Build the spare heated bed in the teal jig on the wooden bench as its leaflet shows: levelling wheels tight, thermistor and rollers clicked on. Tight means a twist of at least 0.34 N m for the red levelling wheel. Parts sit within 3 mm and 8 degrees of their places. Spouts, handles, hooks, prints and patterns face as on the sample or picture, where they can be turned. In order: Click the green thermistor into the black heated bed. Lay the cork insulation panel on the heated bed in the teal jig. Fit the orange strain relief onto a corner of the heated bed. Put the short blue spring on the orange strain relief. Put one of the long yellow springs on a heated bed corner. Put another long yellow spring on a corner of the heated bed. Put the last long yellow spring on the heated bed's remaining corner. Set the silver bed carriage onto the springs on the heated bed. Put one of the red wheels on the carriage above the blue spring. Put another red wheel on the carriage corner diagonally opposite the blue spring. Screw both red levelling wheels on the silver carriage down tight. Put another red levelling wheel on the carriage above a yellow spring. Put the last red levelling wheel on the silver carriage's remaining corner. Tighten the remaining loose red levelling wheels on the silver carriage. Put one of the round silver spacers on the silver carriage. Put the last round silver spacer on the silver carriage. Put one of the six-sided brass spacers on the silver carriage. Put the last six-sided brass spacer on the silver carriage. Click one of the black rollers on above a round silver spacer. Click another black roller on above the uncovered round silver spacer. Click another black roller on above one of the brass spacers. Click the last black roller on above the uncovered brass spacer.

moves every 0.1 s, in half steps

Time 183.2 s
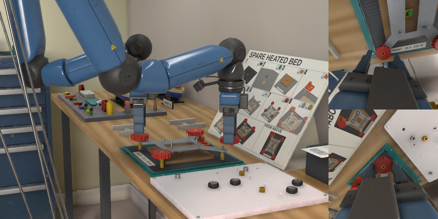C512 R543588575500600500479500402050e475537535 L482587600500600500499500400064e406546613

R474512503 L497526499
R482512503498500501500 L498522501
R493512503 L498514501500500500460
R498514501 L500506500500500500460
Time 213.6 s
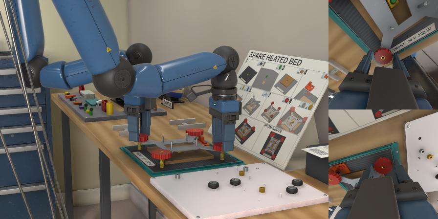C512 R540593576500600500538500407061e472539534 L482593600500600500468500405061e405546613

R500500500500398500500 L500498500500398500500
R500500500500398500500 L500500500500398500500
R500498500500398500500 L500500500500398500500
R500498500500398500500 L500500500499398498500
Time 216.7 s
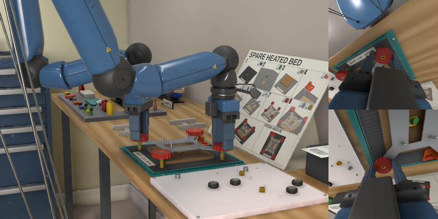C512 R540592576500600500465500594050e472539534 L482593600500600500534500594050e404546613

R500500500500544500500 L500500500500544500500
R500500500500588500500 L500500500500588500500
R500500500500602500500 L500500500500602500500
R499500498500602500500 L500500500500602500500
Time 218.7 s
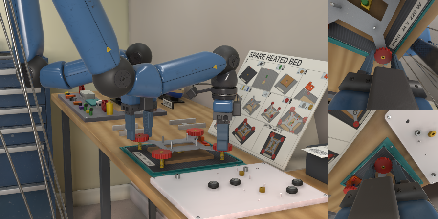C512 R540593576500600500474500404050e472539534 L482593600500600500417500444050e404546613

R498502501500602500500 L500500500500604500500
R498502501500602500500 L500500500500602500500
R498502501500602500500 L499500498500602500500
R498502501500602500500 L499500498500602500500
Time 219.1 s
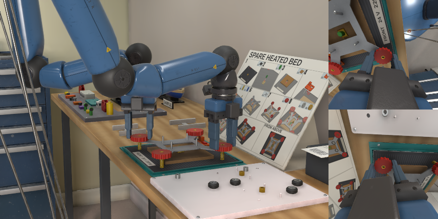C512 R540593576500600500413500450050e472539534 L482593600500600500402500520050e404546613

R500502500500602500500 L500500500500602500500
R500502500500602500500 L500500500500604500500
R500502500500602500500 L500500500500602500500
R500502500500604500500 L500500500500602500500
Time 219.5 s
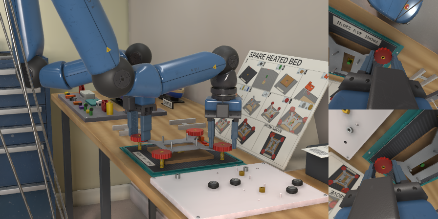C512 R540593576500600500403500526050e472539534 L482593600500600500444500583050e404546613

R500502500500604500500 L500500500500604500500
R498502501500596500511 L500500500500598500512
R498502501501562502500 L500500500500562500500
R498500501501524502500
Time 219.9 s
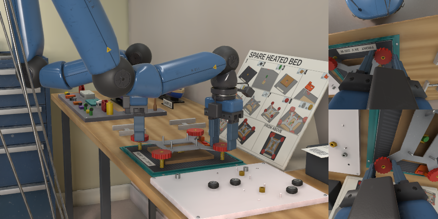C512 R540593576500600500431500572051e472539534 L482593600500600500496500600060e404546613

hold
hold
hold
hold
hold
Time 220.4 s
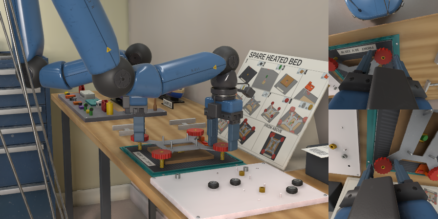C512 R540593576500600500432500573061e472539534 L482593600500600500497500600061e404546613

R500500500500456500500 L500500500499456498500
R500500500500412500500 L500500500499408498500
R500500500500398500500 L500500500498392501500
R500500500502398499500 L500500500500392500500
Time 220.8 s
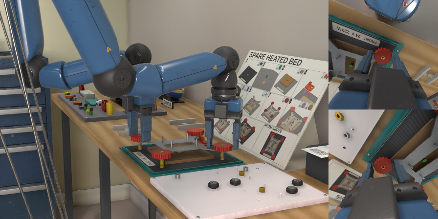C512 R540593576500600500402500520061e472539534 L482593600500600500437500577061e404546613

R500500500502398499500 L500500500500392500500
R499500498500398500500 L500498500500392500500
R499498498500396500500 L500498500500392500500
R500498500500396500500 L500500500500392500500
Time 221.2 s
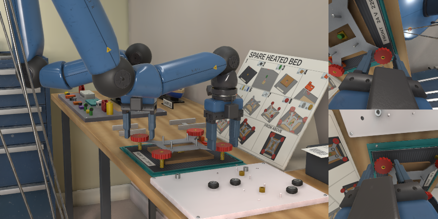C512 R540593576500600500417500444061e472539534 L482593600500600500400500505061e404546613

R500500500500398500500 L500500500500392500500
R498500501500398500500 L500500500500392500500
R498500501500398500500 L499500498500392500500
R500500500500398500500 L499500498500392500500
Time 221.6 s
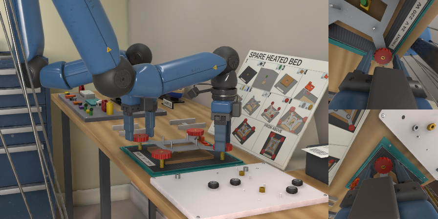C512 R539593576499600500481500402061e472539534 L482593600500600500429500430061e404546613

R500500500500398500500 L498500501500392500500
R500498500500396500500 L498500501500392500500
R500498500500396500500 L500498500500392500500
R500500500500398500500 L500498500500392500500
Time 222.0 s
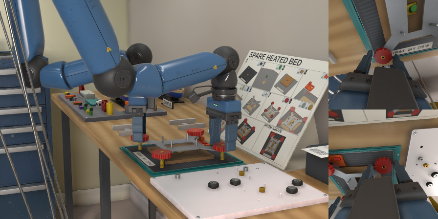C512 R540593576500600500557500418061e472539534 L482593600499600500504500400061e405546613

R500500500500398500500 L500500500499392498500
R500500500500396500500 L500500500499392498500
R500498500500396500500 L500500500500392500500
R500498500500398500500 L500500500500392500500
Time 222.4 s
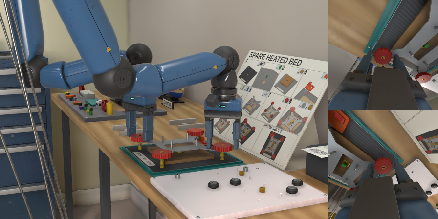C512 R540593576500600499599500483061e472539534 L482593600500600500577500436061e404546613

R500500500500398500500 L500500500500392500500
R500500500500398500500 L499498498500392500500
R499500498500398500500 L499498498500392500500
R499500498502396499500 L500500500500392500500
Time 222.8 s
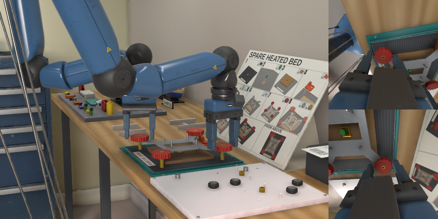C512 R540593576500600500582500558061e472539534 L482593600499600500599501513061e405546613

R500500500502396499500 L500500500499392498500
R500500500500404500460 L500500500499392498500
R498498501500442500460 L498500501500392500500
R498498501500480500460 L500500500500400500500
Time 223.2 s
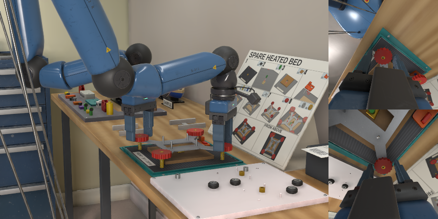C512 R540593576500600500538500592061e472539534 L482593600500600500558500582061e404546613

R500500500 L500500500500438500500
R500500500500500500460
R500500500500502500490 L500498500
R500500500500502500490 L500498500500500500460
R500500500500502500490 L500500500500500500460
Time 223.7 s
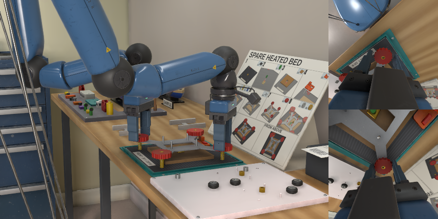C512 R539593576500600500538500593049e472539534 L482593600500600500542500591061e404546613

L500500500500500500460
hold
L500500500500500500460
L500500500500500500490
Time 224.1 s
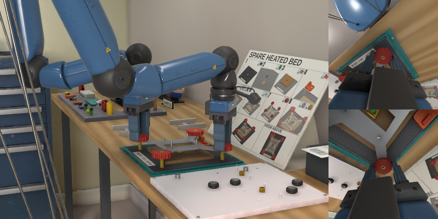C512 R539593576500600500538500593049e471539534 L482593600500600500542500591048e404546613

L500500500500500500490
L500500500500500500490
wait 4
R500500500500542500500 L499500498500546500500
R500500500500582500500 L499500498500592500500
R500500500500598500490 L499500498500610500500
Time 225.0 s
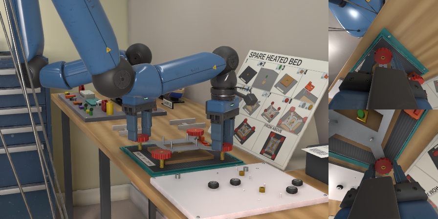C512 R540593576500600500563500578050e472539534 L482593600500600500568500573050e404546613

R500500500500598500490 L499500498500612500490
R500500500500598500490 L499500498500612500490
R500500500500600500490 L499500498500612500490
R499500498500600500490 L498500501500612500490
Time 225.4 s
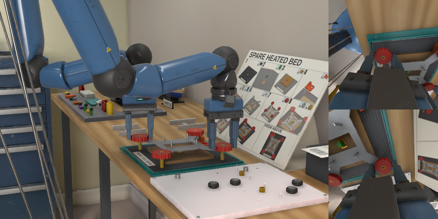C512 R540593576500600500599500516049e472539534 L482593600500600500600500499051e404546613

R499500498500600500490 L498500501500612500490
R499500498500600500490 L500500500501610502490
R498500501500598500490 L500500500501610502500
R498500501500598500490 L500500500500610500490
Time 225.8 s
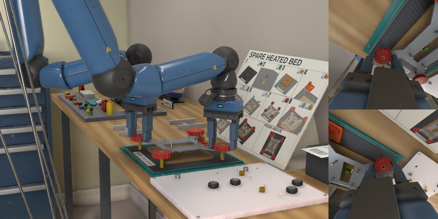C512 R540593576500600500584500446051e472539534 L482593600500600500567500426051e404546613

R498500501500594500490 L500500500500610500490
R498500501500560500490 L500498500501610502490
R498500501500522500490 L500498500501604502490
R498500501500506500490 L500500500500566500490
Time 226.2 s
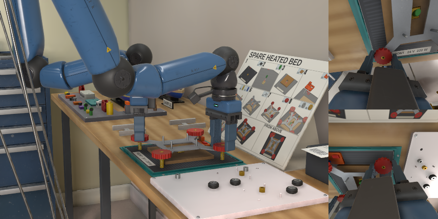C512 R540593576500600500554500416049e472539534 L482593600500600500494500400050e405546613

R498500501500504500490 L497500499502524499490
L497500499502506499490
L497500499500502500490
L497500499500502500490
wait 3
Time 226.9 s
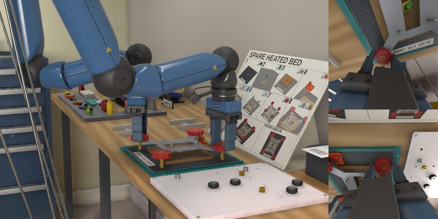C512 R540593576500600500554500416049e472539534 L482593600500600500484500401048e404546613

R500500500500542500500 L498500501500532500500
R500500500500580500500 L498500501501564502500
R498498501500594500490 L498500501501576502500
R498498501500594500490 L500500500500572500490
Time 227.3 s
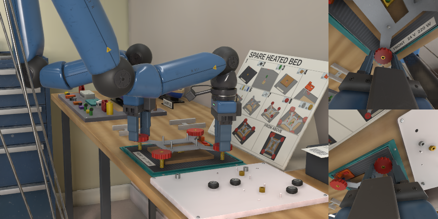C512 R539593576500600500502500400050e472539534 L482593601500600500445500416051e404546613

R500498500500594500490 L499500498500546500490
R500500500500596500490 L499498498500518500490
R500500500500594500490 L499498498500506500490
R500500500500594500490 L500498500500502500490
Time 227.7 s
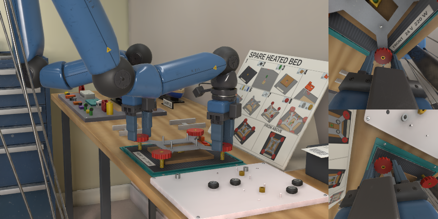C512 R539593576499600500438500422051e472539534 L482593601500600500435500424049e404546613

R500500500500594500490 L499498498500502500490
R500498500500594500490
R500498500500594500490
R500500500500588500490
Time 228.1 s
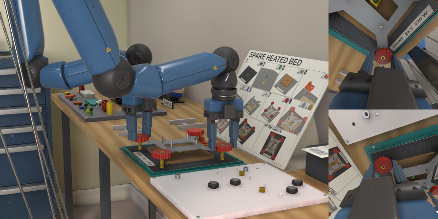C512 R540593576500600501402500480050e472539534 L482593600500600500435500424048e404546613

R499500498498556501490
R499500498498520501490
R499500498500506500490
R499500498500504500490
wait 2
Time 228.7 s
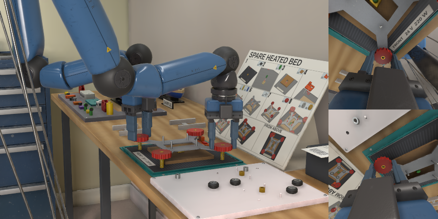C512 R540593576500600500400500494049e472539534 L482593601500600500434500424048e404546613

hold
R499500496500534500500 L499498498500532500500
R499500496500566500500 L499498498500562500500
R499500498500578500500 L499500498500576500500
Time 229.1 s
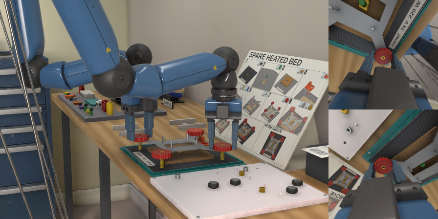C512 R540593576500600501403500524051e471539534 L482593600500600500416500445051e404546613

R498498501500572500490 L500500500500572500490
R498498501500546500490 L498500501500546500490
R500498500500516500490 L498500501500518500490
L500500500500504500490
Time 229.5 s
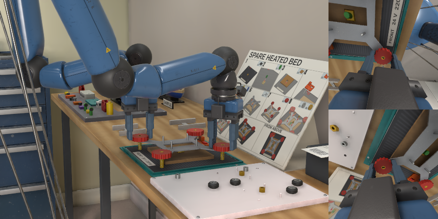C512 R540593576500600501412500548048e471539534 L482593600500600500405500469048e404546613

L500500500500502500490
L500500500500502500490
hold
hold
hold
hold
hold
R499498503
hold
hold
R499498503500504500512
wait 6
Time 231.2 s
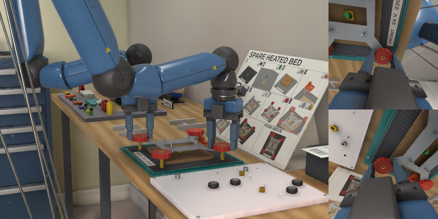C512 R540593576500600501412500548060e471539534 L482593600500600500405500470048e404546613

hold
R499500498500478500500
R499500498500434500500
R500498500500406500500
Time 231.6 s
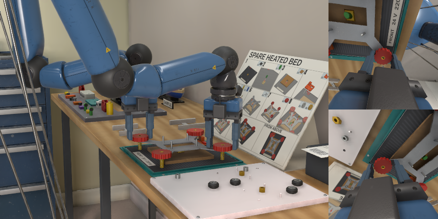C512 R539593576500600501404500527060e471539534 L482593600500600500405500470048e404546613

R500498500500398500500
R500500500498398501500
R500500500498398501500
R500498500500396500500
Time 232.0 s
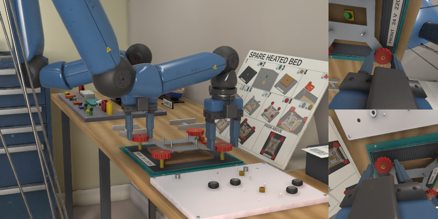C512 R540593576500600500413500451060e472539534 L482593600500600500405500470048e404546613

R500500500500396500500
R498500501500396500500
R498500501500396500500
R500500500500398500500
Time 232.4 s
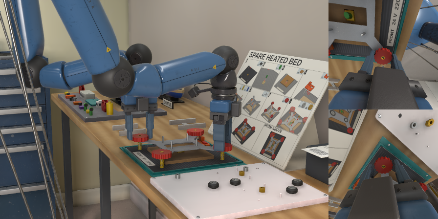C512 R539593576500600500474500403060e472539534 L482593600500600500405500470048e404546613

R500500500500398500500
R500498500500396500500
R500498500500396500500
R500500500500396500500
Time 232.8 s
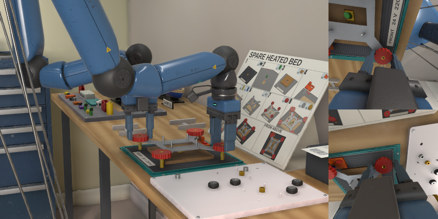C512 R539593576500600500551500414060e472539534 L482593600500600500405500470048e404546613

R500500500500396500500
R500498500498422501500
R500498500498464501500
hold
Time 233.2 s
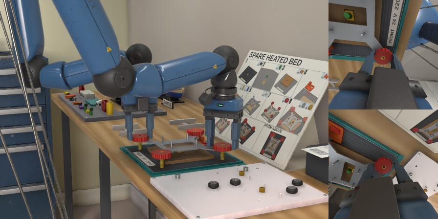C512 R540593576500600499589500454060e472539534 L482593600500600500405500470048e404546613

hold
R500500500502500499460
R500500500502500499460
R499500498500500500460
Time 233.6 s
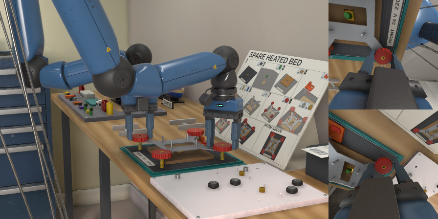C512 R540593576500600500589500455060e472539534 L482593600500600500405500470048e404546613

hold
R500500500500500500460
R498500501500500500490
R498500501500500500490
R498500501500500500490
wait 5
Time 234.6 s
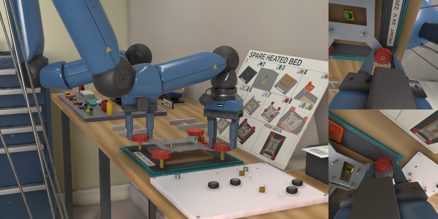C512 R540593576500600500589500455048e472539534 L482593600500600500405500470048e404546613

R498500501500530500500 L500500500500532500500
R498500501500562500500 L500498500500562500500
R498500501498576501490 L500498500500576500490
R498502501500572500490 L500500500500572500490
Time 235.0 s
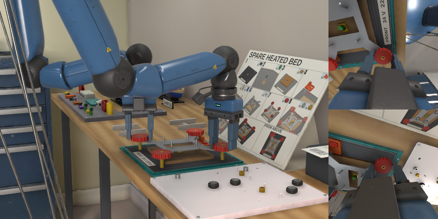C512 R540593576500600499569499428051e472539534 L482593600500600500400500504051e404546613

R498502501501548502490 L500500500500546500490
R498500501501520502490 L500500500500518500490
R498500501
hold
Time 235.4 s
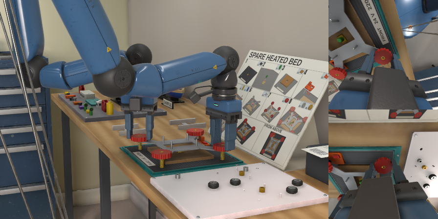C512 R540593576500600500554500416049e472539534 L482593600500600500403500523048e404546613

hold
hold
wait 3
R498500501500530500500 L500500500500534500500
R498500501500556500500 L500500500500564500500
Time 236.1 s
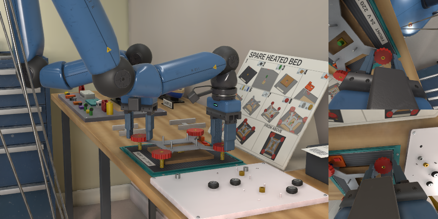C512 R540593576500600499542499409050e472539534 L482593600500600500407500537050e404546613

R499500503500566500490 L500500500500576500490
R499500503500564500490 L500498500499572498490
R499500503501542502490 L500498500499546498490
R499500503503516501490 L500500500500518500490
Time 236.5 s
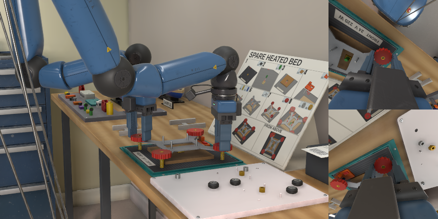C512 R539593576499600499509499400049e472539534 L482593600500600500429500570049e404546613

R501500502502504499490 L500500500500506500490
R501500502500502500490 L500500500500504500490
R501500502500502500490
hold
hold
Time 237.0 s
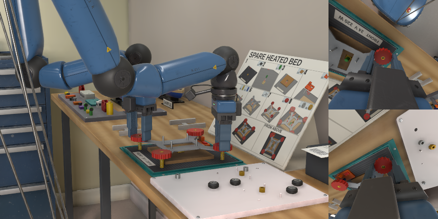C512 R539593576500600499508499400049e472539534 L482593600500600500429500570048e404546613

hold
R501500502500530500500 L500500500500530500500
R501500502500562500500 L500500500500556500500
R498500501500576500500 L500500500500566500490
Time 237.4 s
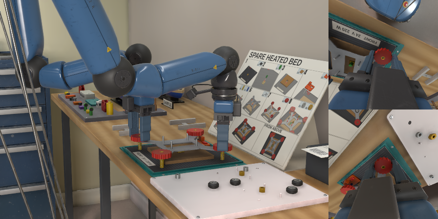C512 R540593576500600499481499402051e472539534 L482593600500600500448500586051e404546613

R499498503502574499490 L500500500500562500490
R501498502502548499490 L500498500500540500490
R502498499500518500490 L500498500500516500500
R500500500500504500490 L500500500500504500490
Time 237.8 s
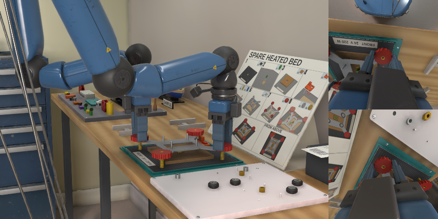C512 R539593576500600500455500411049e472539534 L482593600500600500470500595048e404546613

R500500500500502500490 L500500500500502500490
R500500500500502500490 L500500500500502500490
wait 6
L500500500500500500512
hold
hold
hold
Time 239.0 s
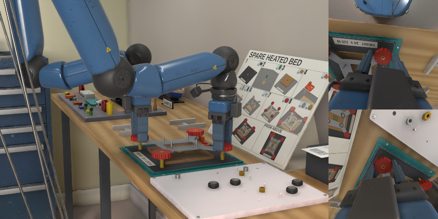C512 R539593576500600500455500411048e472539534 L482593600500600500470500595060e404546613

hold
hold
L500498500500476500500
L500498500500434500500
L500500500500406500500
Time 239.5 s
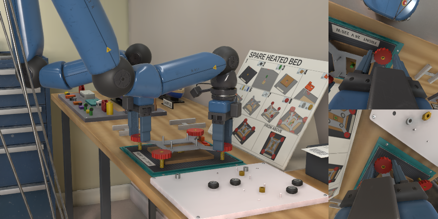C512 R539593576500600500455500411048e472539534 L482593600500600500440500580060e404546613

L500500500500398500500
L500498500500396500500
L500498500500394500500
L500500500500394500500
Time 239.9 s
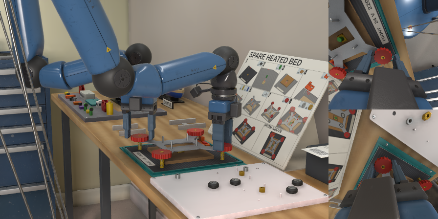C512 R539593576500600500455500411048e472539534 L482593600500600500401500512060e404546613

L500500500500396500500
L500500500500396500500
L500500500500396500500
L500500500500394500500
